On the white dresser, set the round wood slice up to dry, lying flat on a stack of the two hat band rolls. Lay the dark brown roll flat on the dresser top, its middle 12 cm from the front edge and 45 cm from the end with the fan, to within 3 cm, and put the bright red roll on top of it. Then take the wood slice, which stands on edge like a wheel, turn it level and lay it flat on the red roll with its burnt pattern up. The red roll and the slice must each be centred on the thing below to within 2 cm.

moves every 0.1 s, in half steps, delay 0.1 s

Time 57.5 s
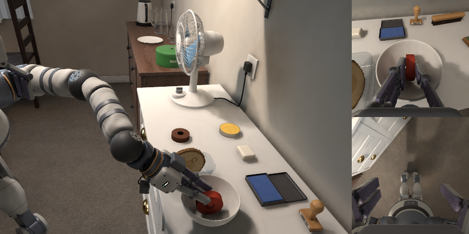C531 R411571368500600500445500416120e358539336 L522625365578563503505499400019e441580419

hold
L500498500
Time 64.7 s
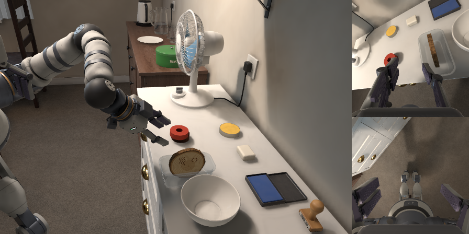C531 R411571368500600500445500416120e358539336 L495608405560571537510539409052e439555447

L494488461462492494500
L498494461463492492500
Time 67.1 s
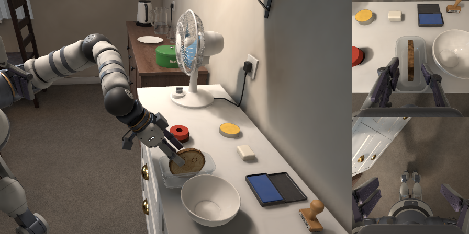C531 R411571368500600500445500416120e358539336 L506619396563577514521501402049e444563449

hold
hold
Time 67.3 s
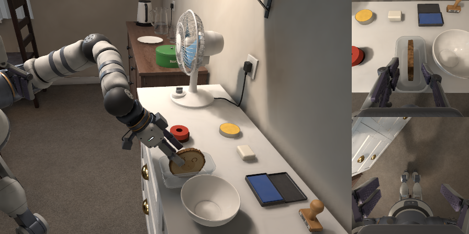C531 R411571368500600500445500416120e358539336 L506619396563577514521501402049e444563449

L500500500500500500460
L500500500500500500475
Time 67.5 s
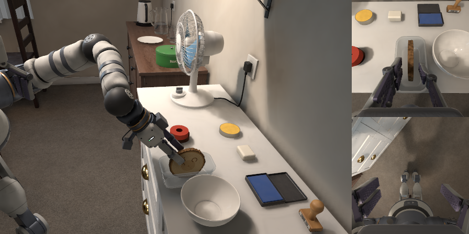C531 R411571368500600500445500416120e358539336 L506619396563577514521501402025e444563449

hold
hold
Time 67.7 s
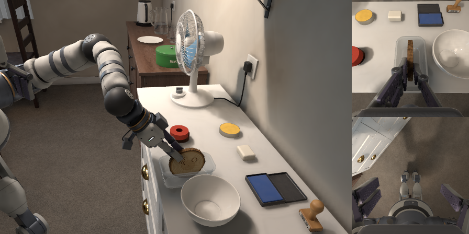C531 R411571368500600500445500416120e358539336 L506619396563577514521501402011e444563449

hold
hold
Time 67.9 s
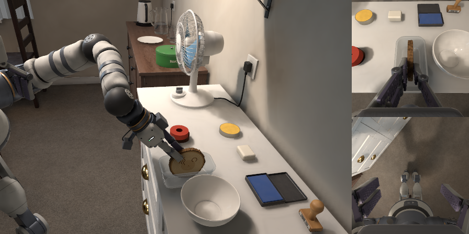C531 R411571368500600500445500416120e358539336 L506619396563577514521501402011e444563449

hold
L500496500
L500484500
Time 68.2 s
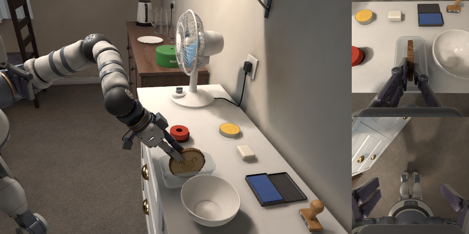C531 R411571368500600500445500416120e358539336 L506619396563577514521501402011e444563449

L500466500
L498444500e492484501
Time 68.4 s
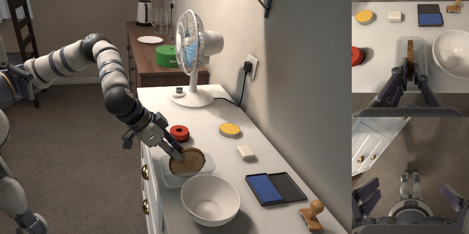C531 R411571368500600500445500416120e358539336 L506618396563577514521501402011e444563449

L498426498e490480498
L500432500
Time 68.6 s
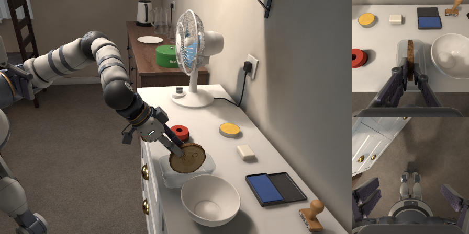C531 R411571368500600500445500416120e358539336 L506613396563577514521501402011e443561449

L500446500
L500476500
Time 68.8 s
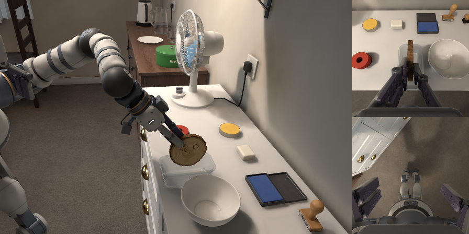C531 R411571368500600500445500416120e358539336 L506605396562577514521500402011e442559449

hold
hold
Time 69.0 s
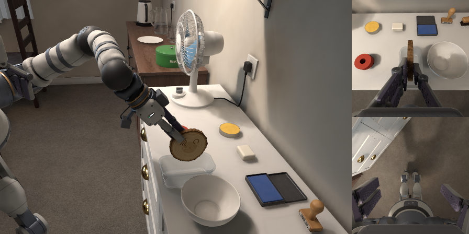C531 R411571368500600500445500416120e358539335 L506602396562577514521501402011e441558449

hold
L499498508490500498500
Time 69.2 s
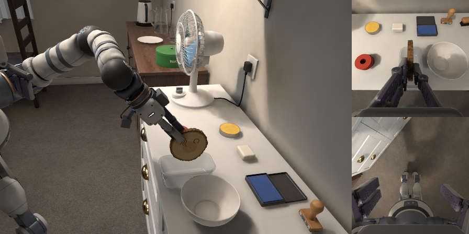C531 R411571368500600500445500416120e358539336 L506602396563577514521501402011e441558449

L499498516479498495500
L498498526469498493500
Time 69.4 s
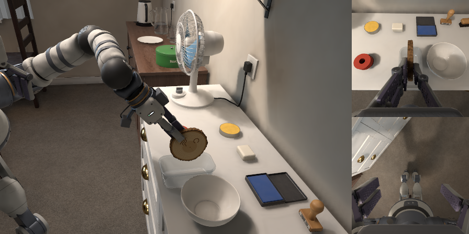C531 R411571368500600500445500416120e358539336 L506602397563577511521496402011e441557450

L498500528464498494500
L497498530462498494500
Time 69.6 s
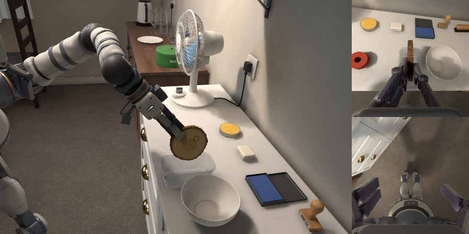C531 R411571368500600500445500416120e358539335 L506602399566575503522485404011e441558457

L497500530463498492500e496528588
L495502530463500492500e498544587
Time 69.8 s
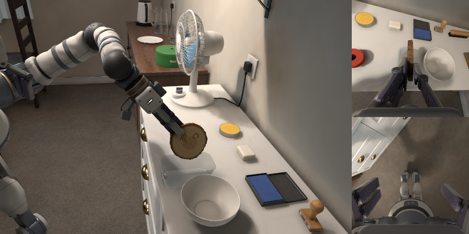C531 R411571368500600500445500416120e358539335 L506602402567574493522471407011e441559466

L495500532463500492500e497554585
L497500534462498494500e489552581
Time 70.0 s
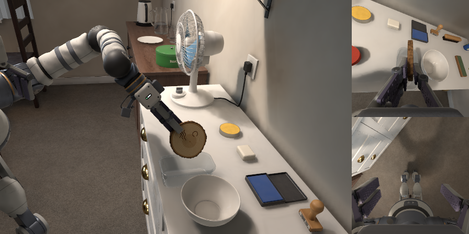C531 R411571368500600500445500416120e358539335 L505602405570570483521458411011e441563475

L496504536464498494500
L496506536463498492500
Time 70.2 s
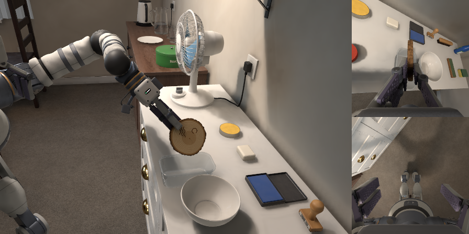C531 R411571368500600500445500416120e358539336 L505602409571566475520447418011e440568484

L496504538463498492500
L496506540463498492500
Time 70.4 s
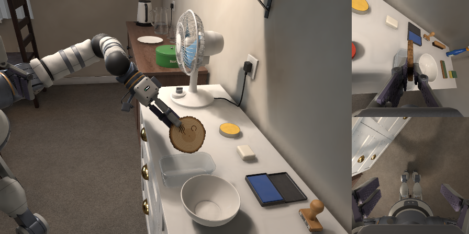C531 R411571368500600500445500416120e358540336 L504602412573559467519436426011e437574492

L495508542463500492500
L495512544463498492500
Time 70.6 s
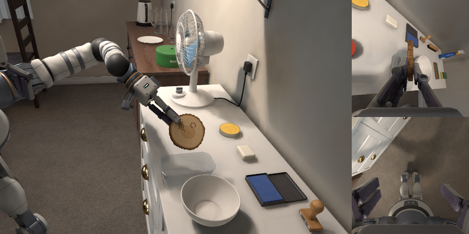C531 R411571368500600500445500416120e358540336 L504603416575553460517426435011e434580499

L494516548463498492500
L494520552465498492500
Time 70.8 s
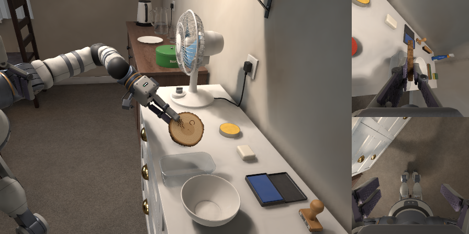C531 R411571368500600500445500416120e358540336 L503604421577545454515418445011e430587505

L493524560465500492500
L493530568464498494500
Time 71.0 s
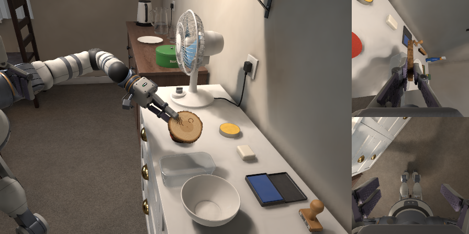C531 R411571368500600500445500416120e358540336 L502606426578537449513411456011e424594511

L492540578464498494500
L491548584465498492500
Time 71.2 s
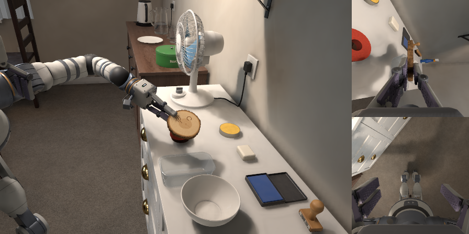C531 R411571368500600500445500416120e358540336 L501609434579528446512406468011e417601516

L488556589467500493500
L488558587471498493500
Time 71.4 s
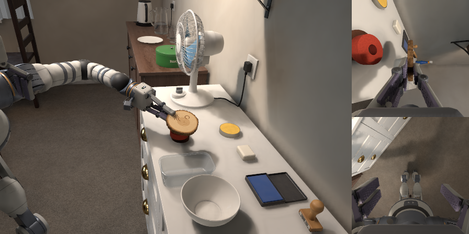C531 R411571368500600500445500416120e358540336 L500614442580519443509402480011e407609520

L490558577475498494500
L494558550482498497500
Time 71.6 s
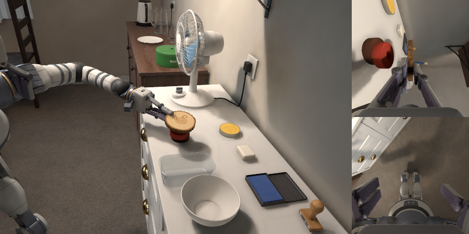C531 R411571368500600500445500416120e358540336 L499620451581512442507401490011e398613522

L498556524490500498500
L501542506
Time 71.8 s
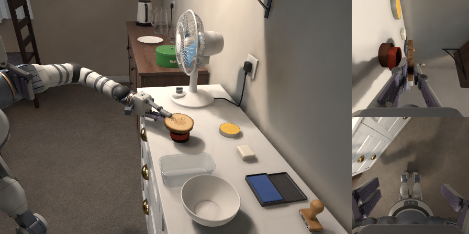C531 R411571368500600500445500416120e358540336 L498626455581507442506400495011e394614523

L500528502
L500514500
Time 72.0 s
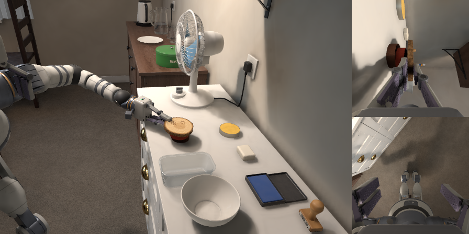C531 R411571368500600500445500416120e358540336 L499630456581506441505400496011e394616522

hold
L500502498502500502500
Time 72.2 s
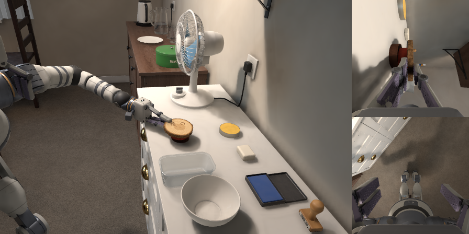C531 R411571368500600500445500416120e358539336 L499631456581506441505400497011e394617522

hold
hold
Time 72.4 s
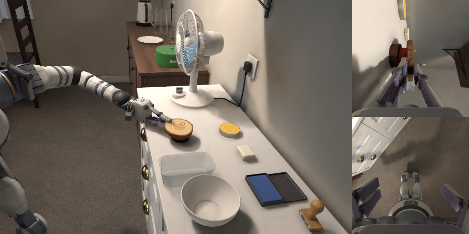C531 R411571368500600500445500416120e358539336 L499631456581506442505400496011e394617522

L500502500
hold
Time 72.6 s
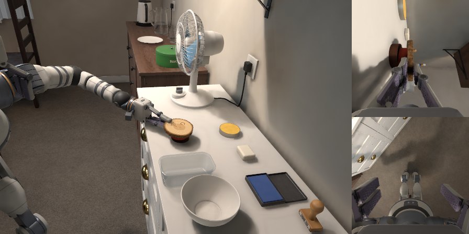C531 R411571368500600500445500416120e358540336 L499631456581506442505400496011e394618522

hold
L500502500502500502526
hold
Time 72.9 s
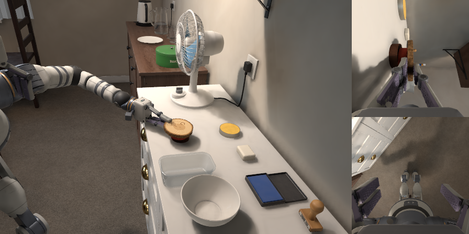C531 R411571368500600500445500416120e358540336 L499631456581506442505400496011e394617522

hold
hold
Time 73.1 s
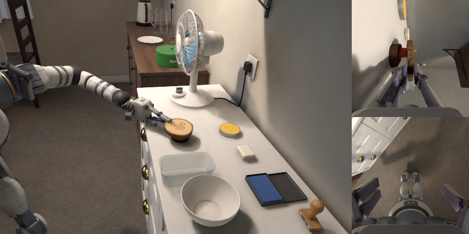C531 R411571368500600500445500416120e358540336 L498631456581506442505400496011e394617522

hold
L500500498500500500500
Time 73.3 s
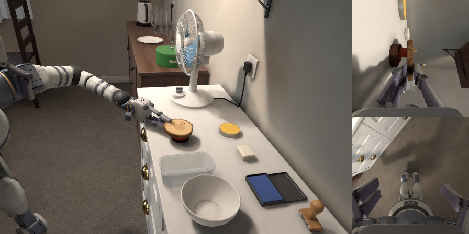C531 R411571368500600500445500416120e358540336 L498632456581507442506400496017e394617522

hold
hold
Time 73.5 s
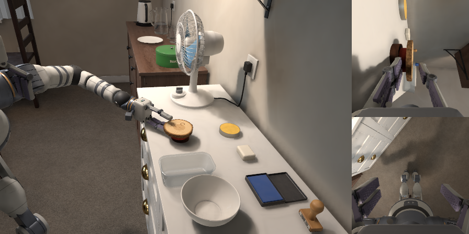C531 R411571368500600500445500416120e358540336 L498632456581507442506400496037e394617522

L498498502
L489498508
